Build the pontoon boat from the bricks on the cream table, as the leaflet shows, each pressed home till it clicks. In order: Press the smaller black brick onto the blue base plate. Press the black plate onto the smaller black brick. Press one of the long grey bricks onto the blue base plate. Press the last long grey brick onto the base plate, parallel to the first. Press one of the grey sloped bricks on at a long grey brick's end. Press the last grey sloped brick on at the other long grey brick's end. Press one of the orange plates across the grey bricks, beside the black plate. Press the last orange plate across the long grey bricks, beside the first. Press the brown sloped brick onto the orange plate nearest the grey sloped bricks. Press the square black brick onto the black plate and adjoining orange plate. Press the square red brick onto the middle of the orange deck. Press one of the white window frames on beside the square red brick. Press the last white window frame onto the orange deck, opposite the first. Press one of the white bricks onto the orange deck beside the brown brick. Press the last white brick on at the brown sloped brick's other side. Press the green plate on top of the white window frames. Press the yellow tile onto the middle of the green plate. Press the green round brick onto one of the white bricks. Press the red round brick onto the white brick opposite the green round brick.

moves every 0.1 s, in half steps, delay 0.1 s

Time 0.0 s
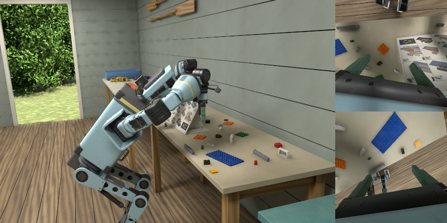C514 R544602616500600499501499400110e490582574 L538597713500600501499499600110e507572777

hold
E510498
E535494
E568488
E595484
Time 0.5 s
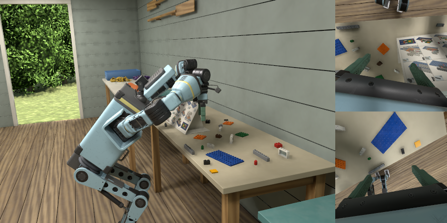C514 R544602616500600499501499400110e490582574 L538597713500600501499499600110e507572777

E607482
E598483
E571488
hold
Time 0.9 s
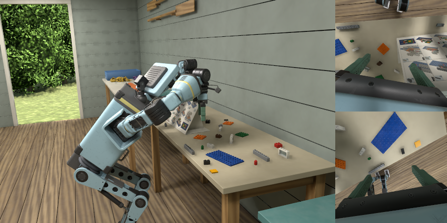C514 R544602616500600499501499400110e490582574 L538597713500600501499499600110e507572777

hold
hold
hold
hold
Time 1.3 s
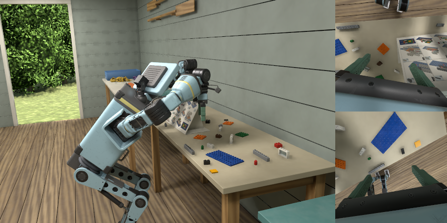C514 R544602616500600499501499400110e490582574 L538597713500600501499499600110e507572777

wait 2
R500496500 L500496500
R498488499e494484501 L498488499e507502497
R497476500e492472501 L497476500e511500495
R497464500e493464503 L497466500e507488493
R500458500e496460505 L499458502e500474493
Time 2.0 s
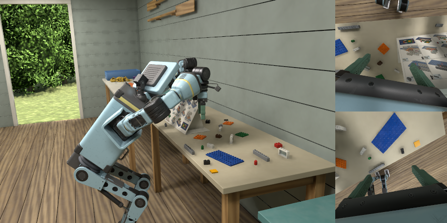C514 R544599616500600499501499400110e489579574 L537594713500600501499499600110e509572777

R500450500e495454506 L500450500e493460493
R500448500e495454506 L500448500501500498500e490454493
R500452500500500497500e496456505 L500452500e489454495
R500456500e495458504 L500456500e491456496
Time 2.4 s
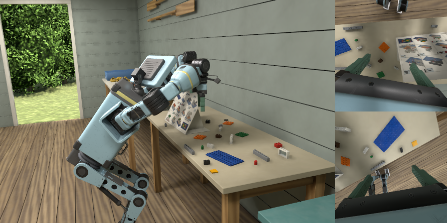C514 R543588616500600499501499400110e489570575 L537583713500600501499499600110e508564775

R500460500500500500500e496458505 L500460500e492460497
R500458500e498458506 L500460500e492458497
R500458500e496456505 L500458500e492456497
R500456500e496456505 L500456500e492456497
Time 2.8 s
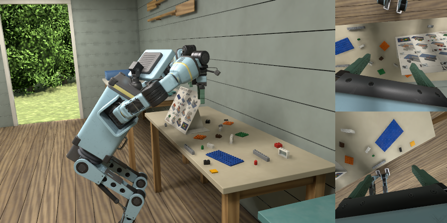C514 R543579616501600499501499400110e488560576 L537574713500600501499499600110e506555774

R501456498e496456505 L501456498e492456497
R503458500e496456505 L503458500e492456497
R502456501e495454506 L500454500e491454496
R500458500e496458505 L500458500e492458497
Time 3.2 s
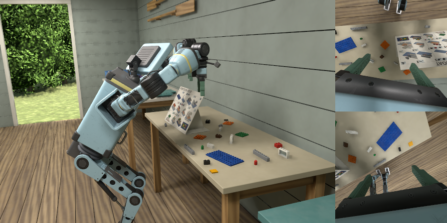C514 R543569616501600499501499400110e487551577 L537564713500600501499499600110e504545773

R500456500e496458505 L500458500e492458497
R500460500e496458502 L500460500e494460498
R500458500e495456504 L500458500e494458498
R500456500e496456505 L500456500e494456495
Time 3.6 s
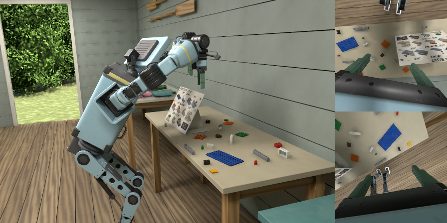C514 R543560616501600499501499400110e486541579 L537555713500600501499499600110e502536772

R500456500e498456506 L500456500e494456495
R500462500e498460503 L502462501e494460498
R503474500e497464500 L503472500e496464502
R503486500e497476500 L503486500499500502500e499478502
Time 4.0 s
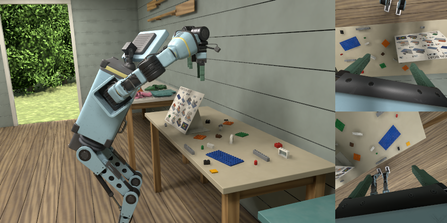C514 R543551616501600499501499400110e486532579 L537546713500600501499499600110e501526771

R503498500499500502500
L502502501
hold
hold
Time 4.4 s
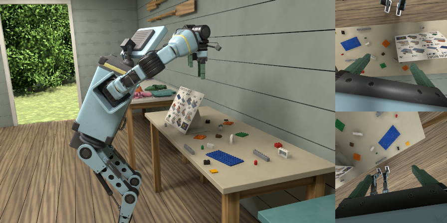C514 R544550616500600499501499400110e486529580 L538545713499600501499499600110e501524772

hold
E498501
E481508
E452522
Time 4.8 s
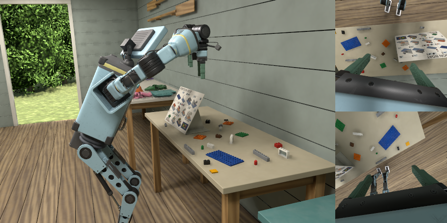C514 R544549616500600499501499400110e485529580 L538544713500600501499499600110e501524771

E419537
E396548
E391550
E407542
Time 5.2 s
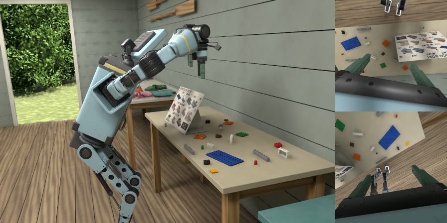C514 R544549616500600499501499400110e485529580 L537544713500600501499499600110e501524771

E439528
hold
hold
hold
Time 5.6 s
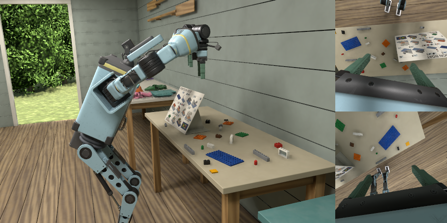C514 R544549616500600499501499400110e485529580 L538544713500600501499499600110e501524771

L500500500
hold
hold
R494522492500502500460 L500500508
R486550480500502500460 L498500522500500496500e490490526
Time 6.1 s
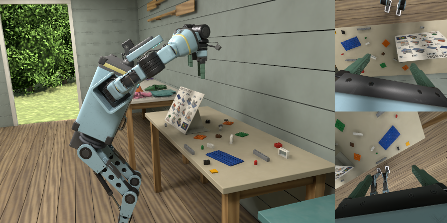C514 R544550616500600499501499400110e485529580 L537544713500600501499499600110e501524771

R474582460502504500460 L495500548500500492500e471476558
R463600444502506500460 L493504572500500488500e461480584
R457610433500508500460 L491530592500500484500e463506604
R457610433500508500472 L491556600500500484500e465532614
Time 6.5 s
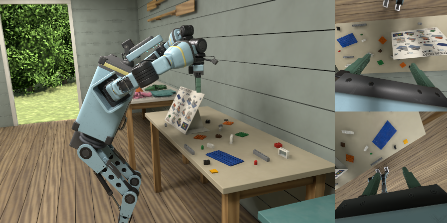C514 R538568606500600499497499400054e479538569 L537545725507600501499499600110e496521783

R457612433500508500500 L493574604500500484500e461548616
R457612431500508500500 L493582602500500484500e455556609
R455612429500508500500 L491586602500500484500e447562603
R455610431500508500500 L491584600500500484500
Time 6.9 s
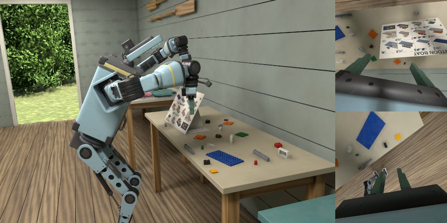C514 R529593592500600500491500400033e464552556 L535562747519598501499500600110e487530807

R457610431500508500500 L491580596500500484500
R457610431500508500500 L493572584500500486500
R455612429500508500500 L495550558502500492500
R455612429500508500500 L498526532502500496500
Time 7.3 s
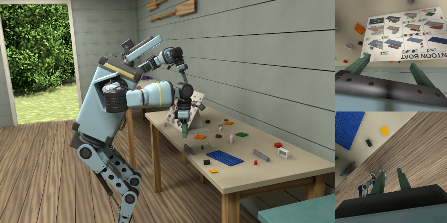C514 R519616577500600500485500401033e448562550 L533578767530596500499500600110e474544826

R457610431500508500500 L500510512
R461602436500506500500
R471574452500504500500 L500500500
R482544472500504500500
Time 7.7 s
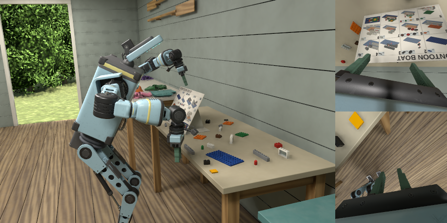C514 R511639563500600500480500402033e437567549 L533580769531595501499499600110e470547828

R492520488
hold
hold
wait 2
B500500501
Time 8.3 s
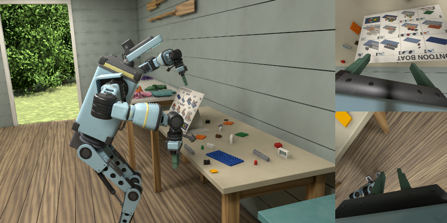C514 R509643560500600501479501402033e435568549 L533580769531595501499499600110e470547828

B501501510
B503502527
B506504544
B507505557
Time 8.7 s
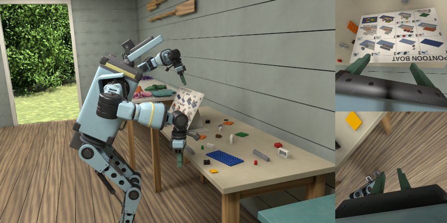C514 R517643566500600501484501401033e441568550 L529580776531595503494499600110e466547831

B508505563
B507505562
B506505553
B504503539
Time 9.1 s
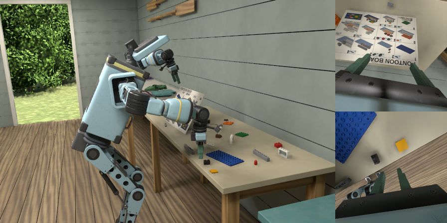C514 R542643589500600501502501400033e469568559 L516580798530595508476499597110e444547840

B503502520
hold
hold
hold
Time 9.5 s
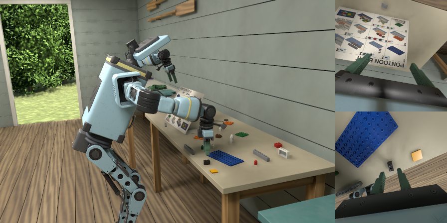C514 R548643597500600500507500400033e481568565 L511580804529595510471499596110e435547843

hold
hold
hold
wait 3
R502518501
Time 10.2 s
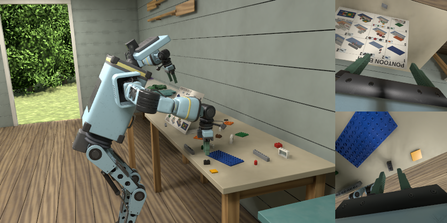C514 R548643597500600501507501400033e480568564 L511580804529595510471499596110e435547843

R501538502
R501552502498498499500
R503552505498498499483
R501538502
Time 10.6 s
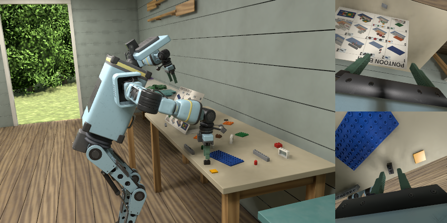C514 R548650597500600500508500400033e483568565 L511580804529595510471499596110e435547843

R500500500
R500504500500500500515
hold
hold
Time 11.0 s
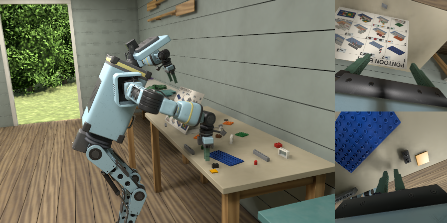C514 R548652598500600500508500400019e484568566 L511580804529595510471499596110e435547843

hold
R503474497500512500518
R507454492500532500500
R514462483502562501500
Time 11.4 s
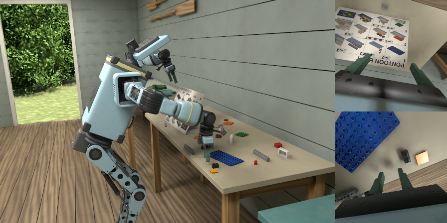C514 R548650597500600499504499400045e483568566 L512580804529595510471499596110e435547843

R518482474502588501500
R524496470499604502500
R524500470499608502500
R522500469500606500500
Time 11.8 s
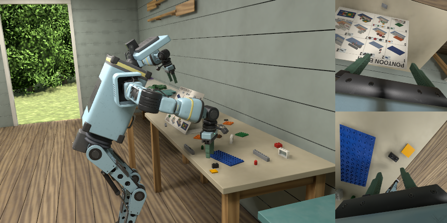C514 R552645592500600500448500415049e483568566 L511580804529595510471499596110e435547843

R521500473501600498500
R517500480500574500500
R510500486500546500500
R504500493498522499500
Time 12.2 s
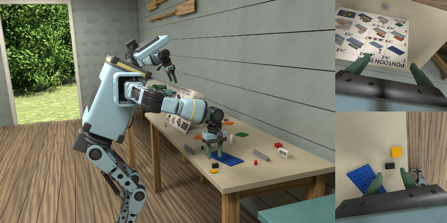C514 R557645587499600501405500468049e486568567 L511580804529595510471499596110e435547843

hold
hold
hold
hold
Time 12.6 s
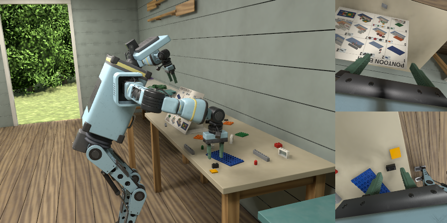C514 R557645586500600500403499477049e486568567 L511580804529595510471499596110e435547843

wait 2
R499516502
R499532502500498500500
R500544500
R500544500501498498483
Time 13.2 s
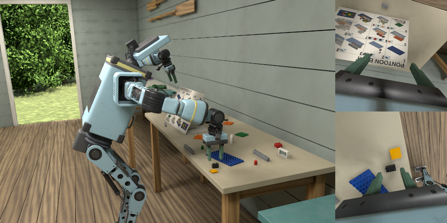C514 R557648586499600500403499477049e487568567 L511580804529595510471499596110e435547843

R500532500
R500518500
hold
hold
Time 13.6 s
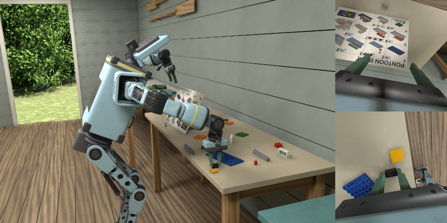C514 R557655586500600500403500476032e488569568 L511580804529595510471499596110e435547843

R500500500500500500468
hold
hold
hold
R511470504500496500500
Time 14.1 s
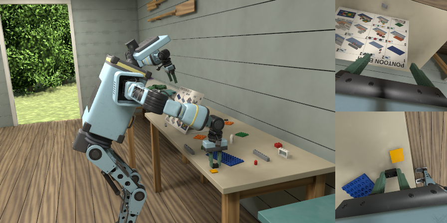C514 R557656586500600500403500476030e488569568 L511580804529595510471499596110e435547843

R531440509500490500500
R561432519500480500500
R590444528500470500500
R603476532499466502500
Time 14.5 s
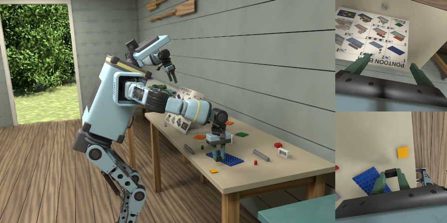C514 R564646588500600500405501468030e492568570 L511580804529595510471499596110e435547843

R597510530500466500500
R567538521498476499500
R537546509499488498500
R514536502
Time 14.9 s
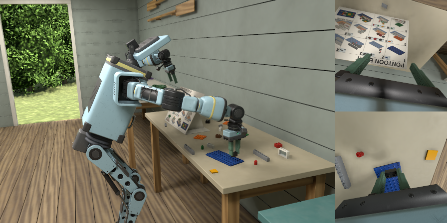C514 R583646595499600501415500448030e509571582 L512580804529595510471499596110e435547843

R504520499
R500508500500500500500e503496503
hold
hold
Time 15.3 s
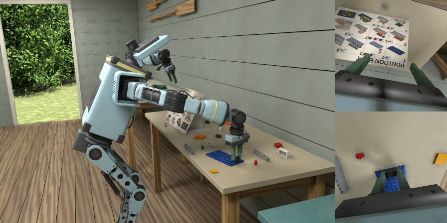C514 R585651595500600501416500446030e512573584 L511580804529595510471499596110e435547843

hold
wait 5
R503504505
R503508511501498498500
R503508511
